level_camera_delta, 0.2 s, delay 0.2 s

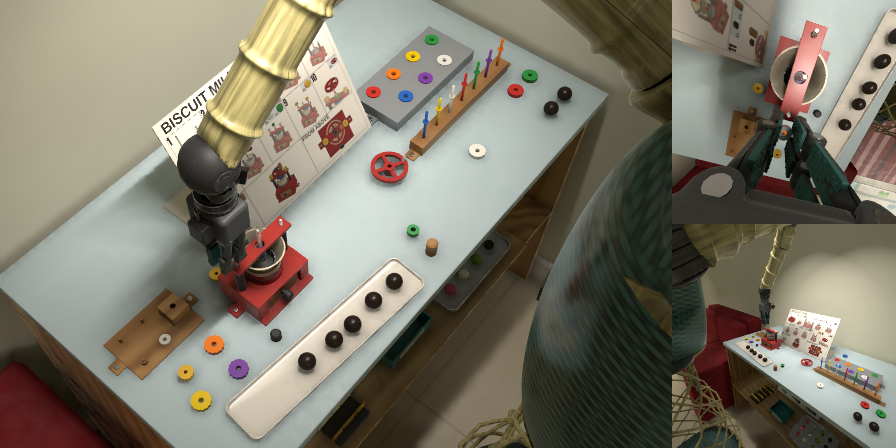R -175 1080 679, -1 100 -1, 77 0 -64, 15. Base. Camera 2062, 0 83 56, 100 0 0

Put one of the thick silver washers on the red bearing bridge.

R513510510500500499485 B500500500
